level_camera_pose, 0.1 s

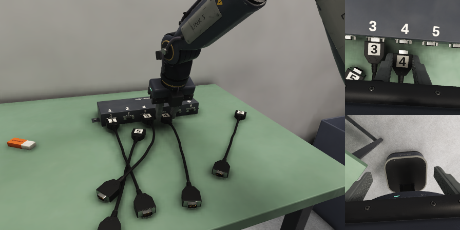R 614 123 427, 0 100 0, 92 0 -40, 110. L -4 313 641, -13 93 35, 93 -1 36, 33. Camera 346, 2 44 90, 100 -5 0
R654531357500600500592500460110 L499578410487593535593499536033

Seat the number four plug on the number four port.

L499579411487592536593499536022
